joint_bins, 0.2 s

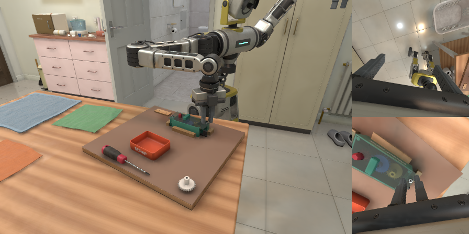R joints 91 104 -92 131 -91 89 53, 262 -403 1004, 0 0 -100, 44 90 0, 19. L joints -20 147 49 71 139 -114 27, 386 265 1375, 0 0 -100, 0 -100 0, 110. Torso joints 463. Base. Camera 733 -957 1400, -67 57 -47, 65 76 0

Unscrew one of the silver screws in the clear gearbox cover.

129 128 129 128 128 129 211 43 128 129 128 127 128 127 128 255 127 128 128 128
